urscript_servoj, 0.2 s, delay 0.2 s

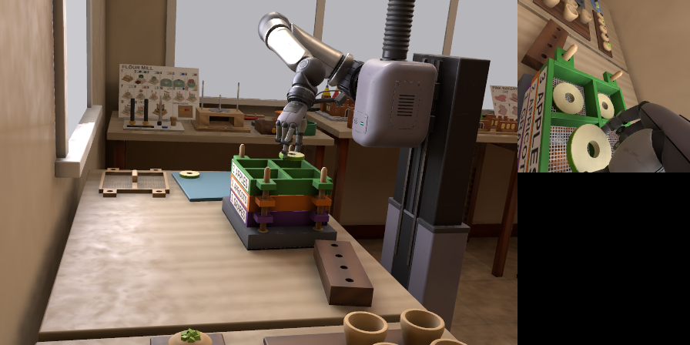R joints 119 17 74 125 -108 -52 72, 346 142 162, 0 0 -100, 67 74 0, 35, tips 12 6 105, 12 70 105, 5 37 56, -8 35 50. Torso joints 793. Base. Camera 706 1284 420, -24 -94 -25, -97 23 7
servoj([2.0800, 0.3002, 1.2912, 2.1902, -1.8825, -0.8993, 1.2573])
rq_move(145)
set_thumb([0.012, 0.006, 0.105])
set_index([0.012, 0.070, 0.105])
set_middle([0.005, 0.037, 0.056])
set_ring([-0.008, 0.035, 0.050])
set_torso([0.793])
set_base([0.000, 0.000, 0.0000])

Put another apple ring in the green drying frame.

servoj([2.0712, 0.2898, 1.2814, 2.1918, -1.9081, -0.9003, 1.2863])
rq_move(193)
set_thumb([0.012, 0.010, 0.105])
set_index([0.013, 0.066, 0.105])
set_ring([-0.008, 0.034, 0.051])
